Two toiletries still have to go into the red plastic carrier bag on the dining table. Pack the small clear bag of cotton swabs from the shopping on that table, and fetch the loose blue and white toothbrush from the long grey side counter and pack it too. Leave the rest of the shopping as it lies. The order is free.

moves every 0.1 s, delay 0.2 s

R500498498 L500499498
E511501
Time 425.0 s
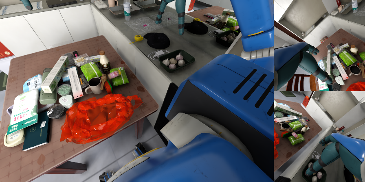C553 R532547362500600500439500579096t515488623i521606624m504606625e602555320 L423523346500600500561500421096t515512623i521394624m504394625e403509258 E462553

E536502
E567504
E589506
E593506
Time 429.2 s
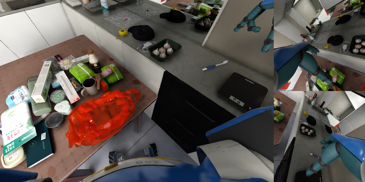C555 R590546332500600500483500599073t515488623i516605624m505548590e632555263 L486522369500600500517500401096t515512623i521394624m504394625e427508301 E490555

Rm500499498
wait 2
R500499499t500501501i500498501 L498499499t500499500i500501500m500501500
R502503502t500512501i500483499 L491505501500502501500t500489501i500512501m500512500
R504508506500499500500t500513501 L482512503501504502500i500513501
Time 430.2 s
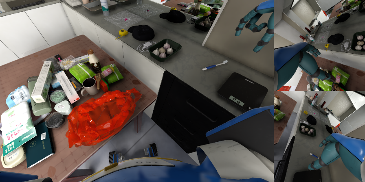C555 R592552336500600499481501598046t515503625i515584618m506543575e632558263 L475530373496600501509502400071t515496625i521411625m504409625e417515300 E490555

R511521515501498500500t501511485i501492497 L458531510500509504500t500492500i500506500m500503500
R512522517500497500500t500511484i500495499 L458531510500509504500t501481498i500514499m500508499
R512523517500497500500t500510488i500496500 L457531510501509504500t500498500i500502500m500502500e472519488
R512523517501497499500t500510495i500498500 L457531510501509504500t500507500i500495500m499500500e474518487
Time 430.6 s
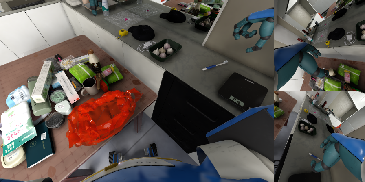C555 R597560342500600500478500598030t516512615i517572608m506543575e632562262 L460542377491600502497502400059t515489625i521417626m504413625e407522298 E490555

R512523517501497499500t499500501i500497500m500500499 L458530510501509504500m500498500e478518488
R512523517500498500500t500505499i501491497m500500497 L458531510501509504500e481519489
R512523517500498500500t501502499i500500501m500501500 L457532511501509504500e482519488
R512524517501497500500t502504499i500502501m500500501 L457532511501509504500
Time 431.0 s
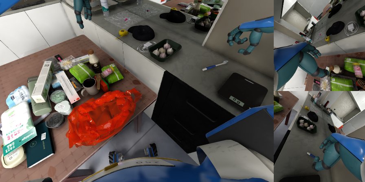C555 R603572351500600499473500596020t515520608i517567607m506543574e631567262 L440558383485599506482503402061t515491625i521415626m504415625e394532291 E490555

R512523517501497500500 L458531510501509504500
R512523517500498500500 L458531510501509504500
R511523517500498499500t500501500 L459532510502509503500
R511524517501497499500 L459534510502509503500
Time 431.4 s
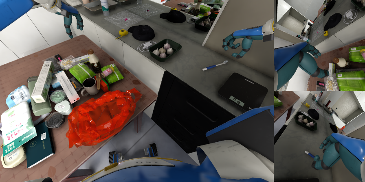C555 R608581358500600500470500595018t517524607i517569608m506543574e630570264 L424570387480598509470503405062t515492625i521415625m504414625e389538288 E490555

R511524516501497500500 L460536510501509504500
R511522515501497500500 L462536509501509505500
R510521514500497500500 L464538508501509505500
R509519513500498500500 L466539508501509504500
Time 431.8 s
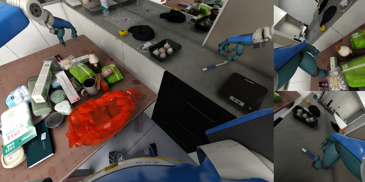C555 R613592366500600500466500594017t517525607i517569608m506543574e628573267 L407586392477596513458502409062t515492625i521415625m504414625e386546285 E490555

R507515510500498500500 L470538507501509504500
R505512508 L475533505501508504500
R504509506501499500500 L482524503501506503500
R503506504 L488514502
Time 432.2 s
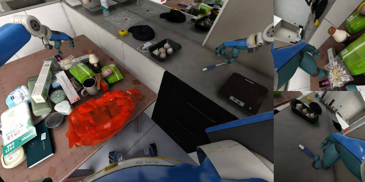C555 R617600371499600499463500593017t517525607i517569608m506543574e626576271 L393602396473595518446500416062t515492625i521415625m504414625e388555286 E490555

R502503501 L494506500501501501500
hold
hold
hold
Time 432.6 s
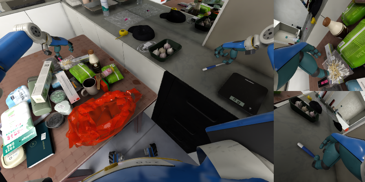C555 R618603373499600500462500593017t517525607i517569608m506543574e625577273 L389608397472594520442500418062t515492625i521415625m504414625e390559288 E490555

hold
hold
R499497498
R499496498 L500497498
R499496498
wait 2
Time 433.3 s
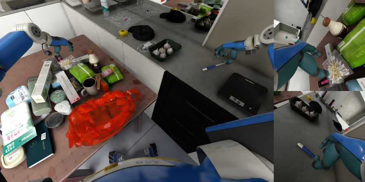C555 R618603373499600500462500593017t517525607i517569608m506543574e625577273 L389608397472594520443500418062t515492625i521415625m504414625e390559287 E490555

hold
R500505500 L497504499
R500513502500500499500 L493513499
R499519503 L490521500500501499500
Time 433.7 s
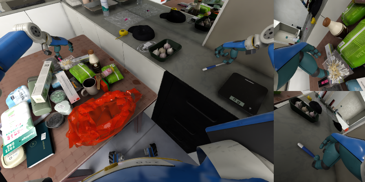C555 R618604373500600500462500593017t517525607i517569608m506543574e625577273 L389608397472594520442500418062t515492625i521415625m504414625e390559288 E490555

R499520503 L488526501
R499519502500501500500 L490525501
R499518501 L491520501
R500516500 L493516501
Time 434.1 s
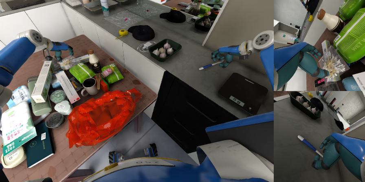C555 R618611374500600500462500593017t517525607i517569608m506543574e623580273 L385618398473594520442500419062t515492625i521415625m504414625e392563289 E490555

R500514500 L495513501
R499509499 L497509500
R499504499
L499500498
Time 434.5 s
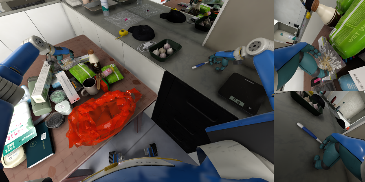C555 R618619375500600500463500593017t517525607i517569608m506543574e621583273 L382625399473594520442501419062t515492625i521415625m504415625e398566293 E490555

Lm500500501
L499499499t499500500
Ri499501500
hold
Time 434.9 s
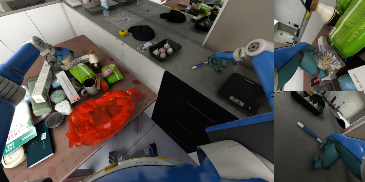C555 R618619375500600500463500593017t517525607i517569607m506543574e622584273 L382625399473594520442500419062t515492625i521415625m504414626e398566293 E490555

Lt500499500
Rt500499500
L500500499m500500499
R499499499i500501501
R497493500500499499500
R494486501500498499500
R483486506500497500500 Li500499500
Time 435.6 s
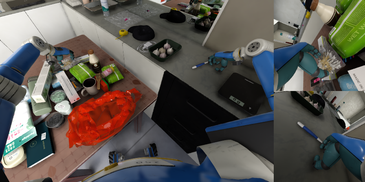C555 R618619375500600500463500593017t517524606i517569607m506543574e621584273 L382625399473594520442500419062t515492624i521415625m504414625e398566293 E490555

R469491510500496500500
R466499511500497500500i500499500
R472505510500497500500
R483510506
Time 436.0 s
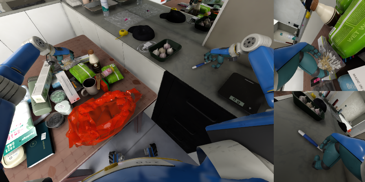C555 R609615378501600500459500591018t517524606i517570608m506543574e620583276 L382625399473594520442500419062t515492624i521415625m504414625e398566293 E490555

R493514502
R498511499
R499507498 Lt501500499
R499505498t500500501i500501501
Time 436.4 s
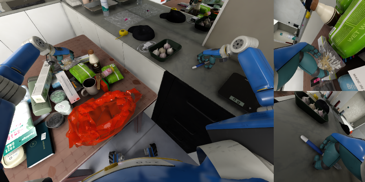C555 R604619381501600500457500590017t517524606i517568607m506543574e618585280 L383625399473594520442500419062t515492624i521415625m504414625e398566293 E490555

R499503499
R499502499
Ri500502502
Lt500500501
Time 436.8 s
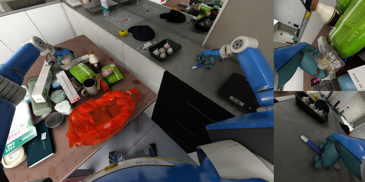C555 R604619381501600500457500590017t517524606i517569607m506543574e618585280 L383625399473594520442500419062t515492624i521414625m504414625e399566293 E490555

Ri499502502
Rt501500500
hold
Rt501503500i500499501 Lt500498500i500502499m500502500
Rt501505500i501496501 Lt500495500i500505500m500505501
Li500505500
R500502498i500495501 Lt500495500i500506500m500505500
Rt500502500i500495500 Lt500496500i500505500m500505500
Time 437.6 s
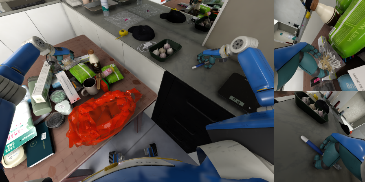C555 R604619381500600500457500590014t517526606i517568607m506543574e618585280 L383625399473594520442500419059t515490624i521416625m504416625e399566293 E490555

Rt500502500 Lt500496500i500505500m500505500
Rt499497500i500495500 Lt500496500i500505500m500505500
Lt500496500i500505500m500506500
Ri500496501 Lt500496500i500505500m500506500
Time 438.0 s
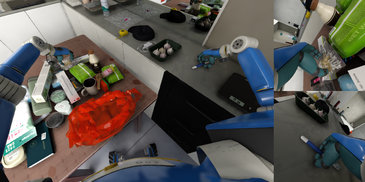C555 R603619381500600500457500590008t518530606i518562607m506543574e618585280 L383625399473594520442500419051t516487625i521421625m504421626e399566293 E490555

Ri500496501 Lt500495500i500505500m500506500
Ri500496500 Li500505500m500506500
Ri500495500 Lt500495500i500505500m500506500
Ri500495500 Lt500495500i500505500m500506500
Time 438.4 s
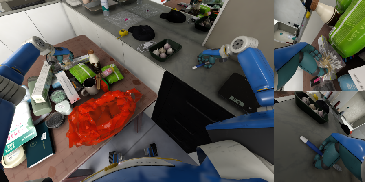C555 R603619381500600500457500590010t517527606i518559608m506543574e618585280 L383625399473594520442500419043t515484625i521425625m504427626e399566293 E490555

Lt500494500i500506500m500507500
Ri500496500 Lt500493499i500506499m500507499
Rt500502500i500499500 Li500507500m500507499
Rt501505499i501497499m500500498 Lt500493500i500507500m500507499
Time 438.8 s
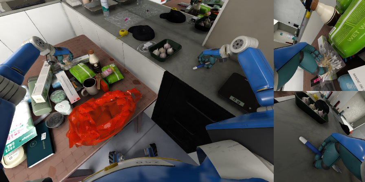C555 R603619381500600500457500590007t517526606i519554607m506543574e618585280 L383625399473594520442500419035t515481625i521429626m504433626e399566293 E490555

Rt501508497i501495497m500500497 Lm500506499
Rm500500497 Lt500494500i500508499m500507499
Rt500506498i501493497m500500497 Lt499492499i500509499m500506499
Rm500500497 Lt499491499m500506499
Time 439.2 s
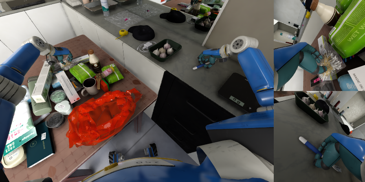C555 R603619381500600500457500590002t518531606i519553607m506543572e618585280 L383625399473594520442500419025t516477625i521434626m504440626e399566293 E490555

Rt500504498m500500497 Lt500496499i500508499m500506499
Rm500500497 Li500508499m500506499
Li500507499m500506499
Rm500500497 Li500507499m500507499
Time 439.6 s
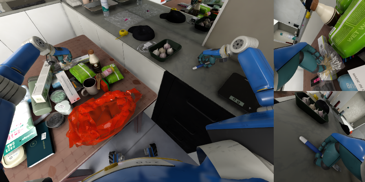C555 R604619381500600500457500590001t517533606i519555608m506543569e618585280 L383625399473594520442501419016t515473625i521440626m504444626e399566293 E490555

Li500507499m500507499
Rm500500497
Li500506499
Lt500494499i500503499
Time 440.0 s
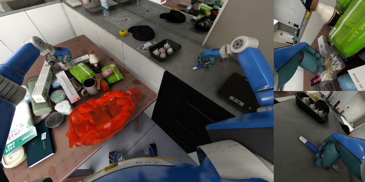C555 R604619381500600500457500590001t517533606i519555608m506543566e618585280 L383625399473594520442500419012t515475625i521446626m504450626e399566293 E490555

Rm500501499 Lt500489498i499505498m501504498
Lt501484496i499508496m501506497
Lt501482496i499508497m501506497
hold
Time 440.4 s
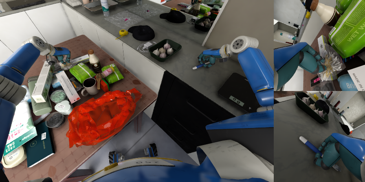C555 R604619381500600500457500590001t517533606i519555608m506544564e618585280 L383625399473594520442500419006t515473625i521452625m504452626e399566293 E490555

Lt502484496i499506497
hold
Lt502485496i499508497
hold
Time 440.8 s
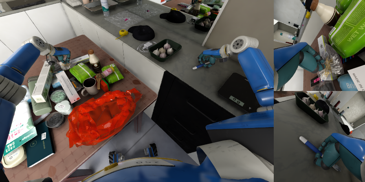C555 R604619381501600500457500590002t517533606i519555608m506544563e618585280 L383625399473594520442500419000t514469624i520453624m505454625e399566293 E490555

R500497499 L500494499
R499489499 L500486499
R498481498 L501479498
R497475496 L503475496
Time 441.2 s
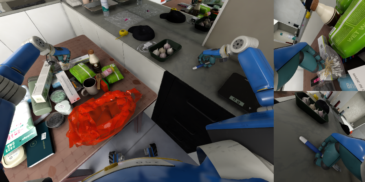C555 R604619381501600500457500590002t517533607i519555608m506544563e618585280 L383624399473594520442500419000t513468624i520454624m505454625e398566293 E490555

R495469493 L505469492
R491463491 L508464489
R490464490 L508465489
R491470491t500502498i502491495m500501499 L507470490
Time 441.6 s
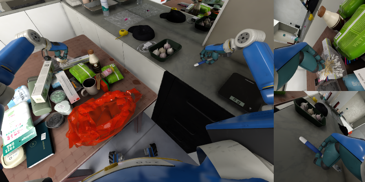C555 R602610379501600500457500590002t518533607i519555608m506544563e620582279 L384614398473594520442500419000t513468624i520453624m505454625e392562289 E490555

R495481494 L504481494
L502491497
R499498499
hold
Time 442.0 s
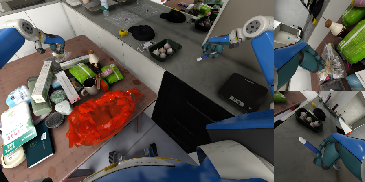C555 R599598376501600500457500590002t518533607i520554608m506545563e622577280 L387603394472594520442500419000t513468624i520453624m505454625e387558285 E490555

hold
hold
R500498499
hold
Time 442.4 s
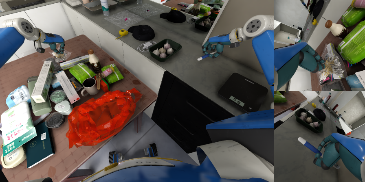C555 R599597376501600500457501590002t518532607i521554608m506545562e622577279 L387602394473594520442500419000t513468624i520453624m505454625e386558284 E490555

hold
hold
hold
hold
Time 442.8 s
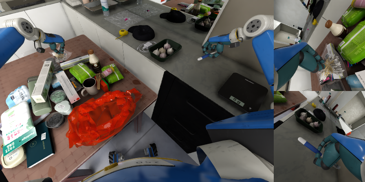C555 R599597376500600500457501590002t518532607i521554608m506545562e622577279 L387602394473594520442500419000t514468624i520453624m505454625e386558284 E490555

hold
hold
hold
hold
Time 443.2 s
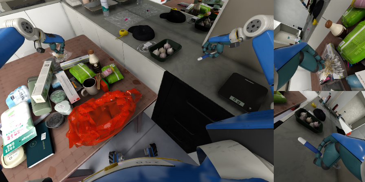C555 R599597376501600500457501590002t518532607i521554608m506545562e622577279 L387602394473594520442500419000t514468624i520453624m505454625e386558284 E490555

hold
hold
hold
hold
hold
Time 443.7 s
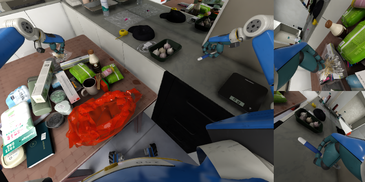C555 R599597376501600500457501590002t518532607i521554608m506545562e622577279 L387602394473594520442500419000t514468624i520453624m505454625e386558284 E490555

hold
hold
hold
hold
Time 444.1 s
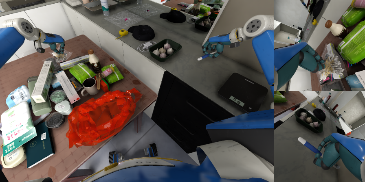C555 R599597376501600500457501590002t518532607i521554608m506545562e622577279 L387602394473594520442500419000t514468624i520453624m505454625e386558284 E490555

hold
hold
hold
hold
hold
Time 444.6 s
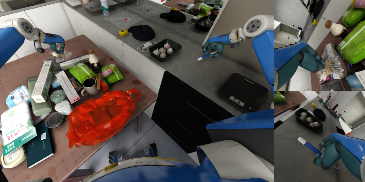C555 R599597376501600500457501590002t518532607i521554608m506545562e622577279 L387602394473594520442500419000t514468624i520453624m505454625e386558284 E490555

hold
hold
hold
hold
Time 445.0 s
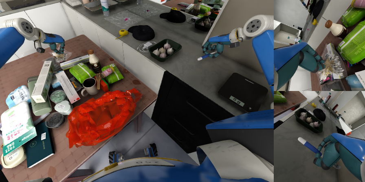C555 R599597376501600500457501590002t518532607i521554608m506545562e622577279 L387602394473594520442500419000t514468624i520453624m505454625e386558284 E490555

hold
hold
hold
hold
